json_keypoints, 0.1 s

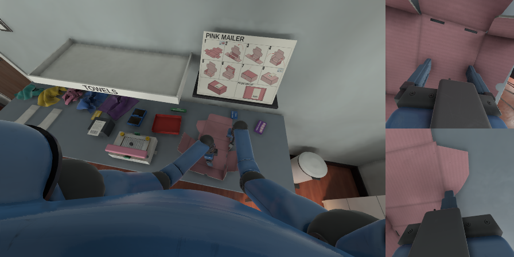R 566 -179 28, 18 -2 -98, -11 -99 0, 0. L 412 -59 18, -2 -24 -97, -100 7 0, 88. Base. Head 10 60. Camera 92 12 917, 49 9 -87, 17 -98 0
{"right": {"points": [544.7, -176.7, 146.4, 567.1, -168.9, 28.3, 565.0, -188.8, 28.3]}, "left": {"points": [413.8, -30.8, 134.1, 357.9, -55.2, 17.5, 465.7, -63.1, 17.6]}, "base": [0.0, 0.0, 0.000], "head": [0.174, 1.048]}

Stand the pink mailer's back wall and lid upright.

{"right": {"points": [535.4, -176.6, 155.9, 559.0, -168.8, 38.0, 556.6, -189.5, 38.0]}, "left": {"points": [413.5, -29.5, 123.0, 357.8, -54.1, 6.3, 465.5, -62.0, 6.6]}, "base": [-0.3, 0.2, 0.000], "head": [0.173, 1.048]}
